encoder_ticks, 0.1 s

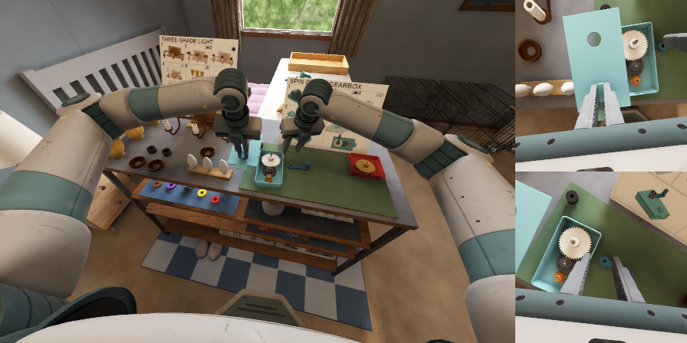R joints 78 25 -73 103 -114 94 56, 662 -53 115, 31 10 -95, 30 -95 0, 42. L joints 86 33 -78 118 -103 99 83, 578 119 146, 25 0 -97, 0 -100 0, 11. Torso joints 698. Base. Camera 134 12 565, 66 8 -75, 13 -99 0
2937,2329,1220,3223,748,3113,2687,42,3029,2421,1157,3394,872,3172,2990,11,698,0,0,2048

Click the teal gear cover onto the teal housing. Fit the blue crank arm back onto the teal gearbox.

2920,2427,1235,3293,751,3123,2724,42,3021,2323,1121,3364,824,3173,3055,0,695,0,0,2048
